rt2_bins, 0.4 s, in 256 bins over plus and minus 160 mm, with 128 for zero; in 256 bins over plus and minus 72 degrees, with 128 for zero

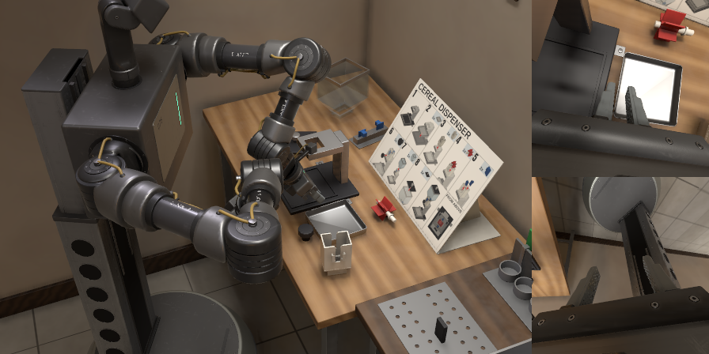R 281 -115 184, -45 28 -85, -52 -85 0, 68. L 466 161 70, 50 28 -82, 50 -87 0, 18. Base. Camera 597 -1283 1342, -14 76 -64, 99 14 -5

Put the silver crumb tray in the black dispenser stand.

0 128 128 128 128 128 128 97 140 135 95 128 128 128 213 128 128 128
